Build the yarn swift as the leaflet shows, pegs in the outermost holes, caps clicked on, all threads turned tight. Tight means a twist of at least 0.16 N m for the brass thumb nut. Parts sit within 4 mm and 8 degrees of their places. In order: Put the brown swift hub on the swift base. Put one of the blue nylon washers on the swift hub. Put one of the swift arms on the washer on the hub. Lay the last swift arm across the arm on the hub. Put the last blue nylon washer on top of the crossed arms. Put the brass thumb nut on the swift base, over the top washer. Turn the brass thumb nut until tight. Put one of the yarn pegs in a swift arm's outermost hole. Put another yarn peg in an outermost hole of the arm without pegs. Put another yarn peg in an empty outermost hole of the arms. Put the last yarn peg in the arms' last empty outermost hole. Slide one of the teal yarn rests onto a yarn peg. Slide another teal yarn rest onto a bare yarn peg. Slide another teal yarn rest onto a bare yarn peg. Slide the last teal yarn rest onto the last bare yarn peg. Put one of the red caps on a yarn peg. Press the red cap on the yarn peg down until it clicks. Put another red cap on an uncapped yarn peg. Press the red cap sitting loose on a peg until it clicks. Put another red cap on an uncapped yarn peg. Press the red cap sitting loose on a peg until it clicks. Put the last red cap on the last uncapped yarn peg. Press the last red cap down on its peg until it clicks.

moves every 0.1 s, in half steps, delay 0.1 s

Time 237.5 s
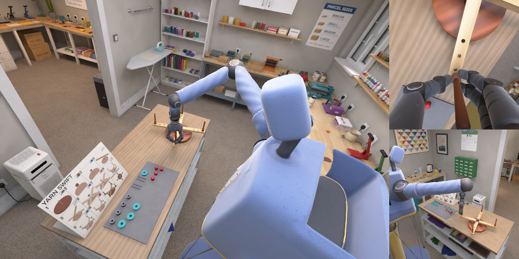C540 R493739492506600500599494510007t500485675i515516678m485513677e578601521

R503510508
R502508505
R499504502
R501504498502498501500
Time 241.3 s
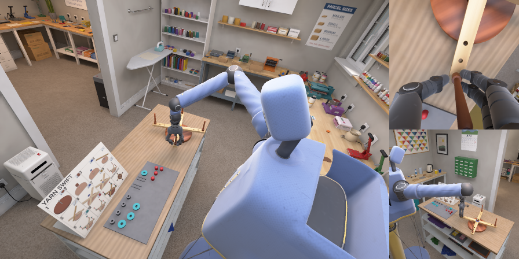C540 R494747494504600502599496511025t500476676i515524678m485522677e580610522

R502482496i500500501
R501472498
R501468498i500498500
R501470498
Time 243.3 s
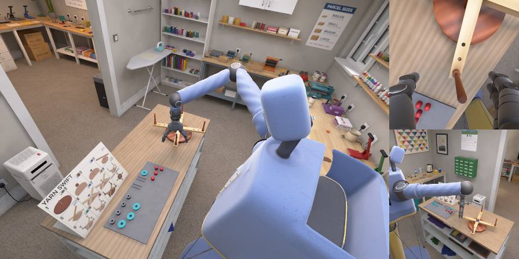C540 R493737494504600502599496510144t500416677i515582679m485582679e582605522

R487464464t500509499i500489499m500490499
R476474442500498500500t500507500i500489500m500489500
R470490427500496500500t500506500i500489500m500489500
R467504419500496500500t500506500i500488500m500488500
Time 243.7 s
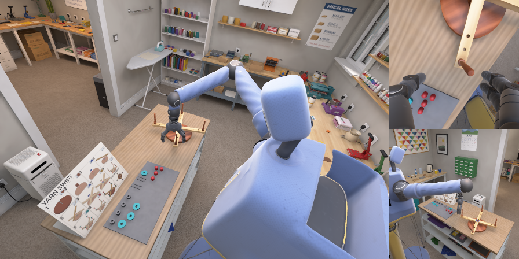C540 R489732483504600502599496512120t500426677i515568678m485569678e575602520

R465510416498496499500t500507500i500488500m500489500e435508484
R467514417497494501500t500508500i500488500m500489500
R467516417499494502500t500508500i500488500m500488500
R469516418499494502500t500509500i500488498m500488500
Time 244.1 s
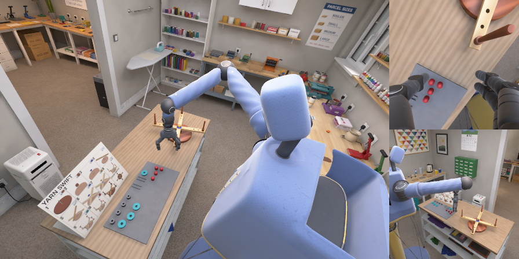C540 R482736465503600502599496516097t500435677i515554678m485555678e560604515

R466516414499494502500t500509500i500488493m500488495
R465516418499494502500t500509500i500488487m500488489e432514472
R465516418499494502500t500509500i500489485m500487483
R467516417497494501500t500509499i500496493m500496493
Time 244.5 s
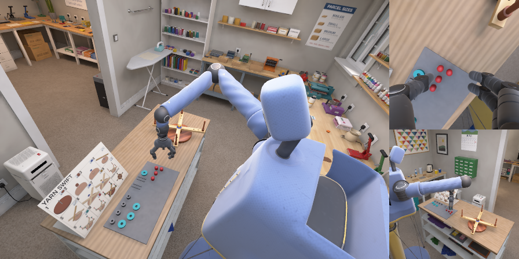C540 R475739449503600502598497520072t500445677i515538668m485540670e548606510

R467516417497494501500t500511492i500497495m500497493
R465514416499494502500t500512486
R467516417499494502500t500512484e434518460
R467516417499494502500t500511496i500496498m500496498
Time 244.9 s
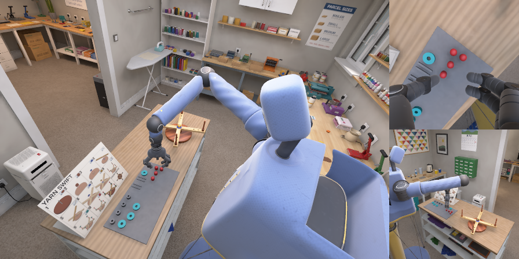C540 R467744429502600501597498525050t500462664i515534661m485534661e530611500

R467516417499494502500t500498502i500501499m500500499
R467516417499494502500t500499499i500501500
R467516417499494502500t500502497i500498499m500498499
R467516417499496502500t500510497i500493498m500492498
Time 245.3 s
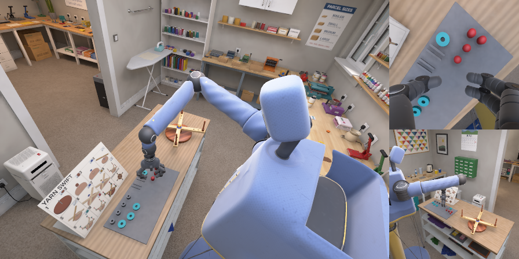C540 R460748411501600501596499529047t500464662i515533660m485533659e515616489

R467516419499496502500t500500497i500501500m500501500e444520448
R467516419499494502500m500503501
R468514420499494502500
R471516423499496502500
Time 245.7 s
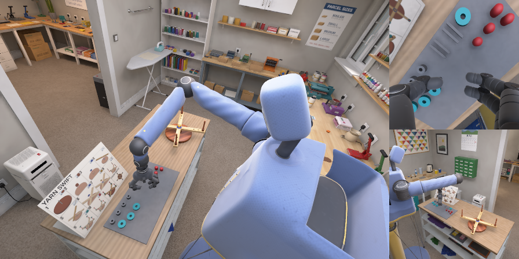C540 R453752394501600500595499533046t500465659i515533660m485533660e503620476

R473516430499496502500
R473516439499496502500
R478514448
R484514456
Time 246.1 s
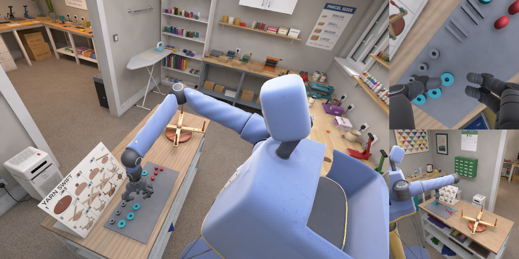C540 R448756381500600500594500535047t500464659i515534660m485534660e495625465

R489516465500498500500
R494516478
R498514488
R499510497
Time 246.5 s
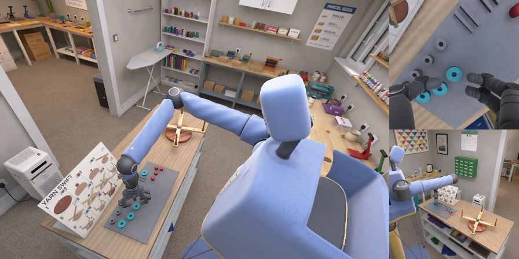C540 R446760376501600500593499536047t500464659i515534660m485534660e492628461

R501506498
Re500498500
hold
hold
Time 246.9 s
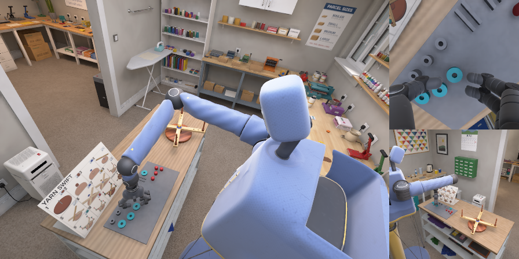C540 R446761376500600500593500536047t500464659i515534660m485534660e492628460

hold
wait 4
R501500498
hold
hold
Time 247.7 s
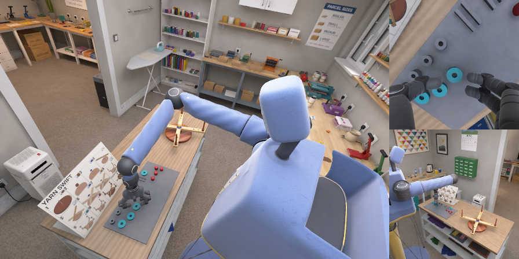C540 R446761376500600500593500536047t500464659i515534660m485534660e492628460

hold
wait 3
R501510498
R499526497
R499534497
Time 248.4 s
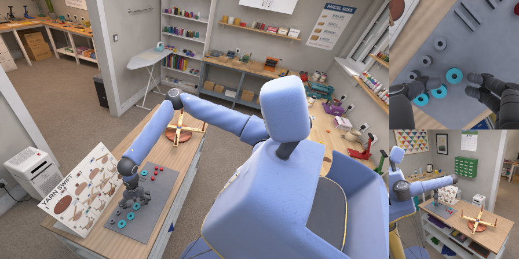C540 R446763376500600500593500536047t500464659i515534660m485534660e492629460

R501534498
R501528498
R501518498
R502508496
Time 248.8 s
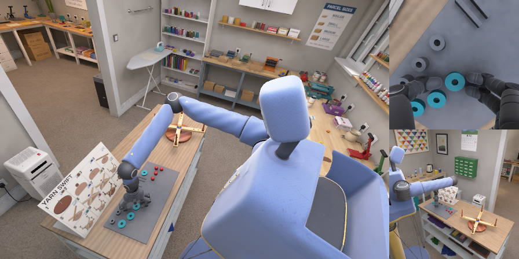C540 R446770376501600500593500536047t500464659i515534660m485534660e491634459

hold
Rt500503500i500496500m500496500
Rt500504500
Ri500496500m500495500
Rt500506500i500496500m500496500
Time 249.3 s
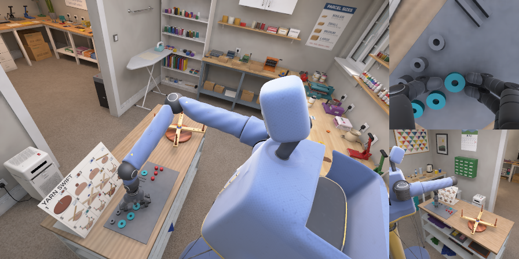C540 R446770376500600500593500536041t500467658i515531660m485531660e491635459

Ri500496500m500496500
Ri500496500m500496500
Rt500498500i500496500m500500501
Rt500499500i500501500
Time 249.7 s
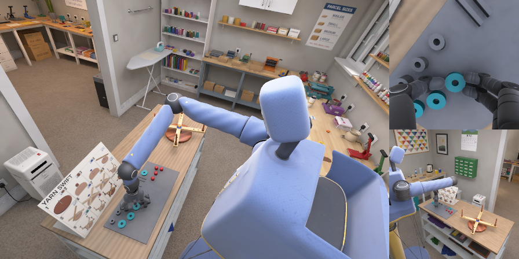C540 R446770376500600500593500536034t500470659i515527660m485527660e491635459

Rt500501499i500499500m500499500
Rt500504498i500499499m500498499
Rt500505498i500497499m500497499
Rt500504499
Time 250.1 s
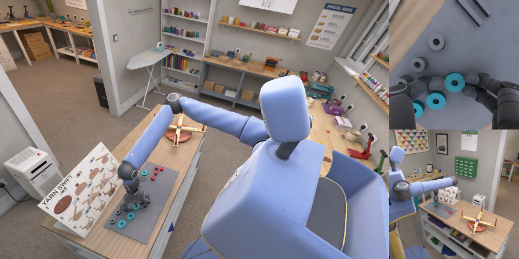C540 R446770376500600500593500536034t500471658i515526659m485527660e491635459

Rt500504499i500496499m500496499
hold
Rt500504499
hold
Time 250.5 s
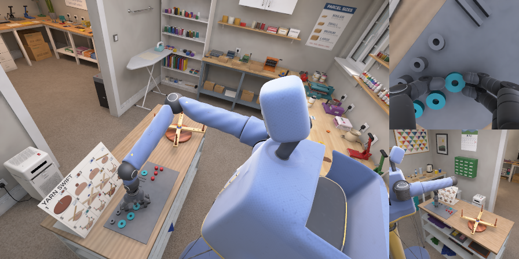C540 R446770376500600500593500536033t500471658i515526659m485526660e491635459

Rt500503500i500498500
R501498498
R501492498
R501486498t500503499i500497499m500497499
R501480498
R500478500
